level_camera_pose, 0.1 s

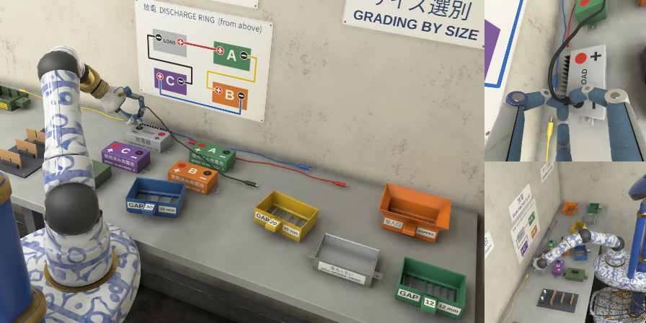R -285 766 1419, 70 69 19, -55 69 -48, 7, tips 0 -11 130, 17 5 133, -6 -1 130. Base. Camera 1690, 3 54 84, 100 -6 0
R429691605570569519445569452007t500500500i500500500m500500500 B500500500

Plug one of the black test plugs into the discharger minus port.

R428692605569570520444569453000t500508494i481494488m517497484
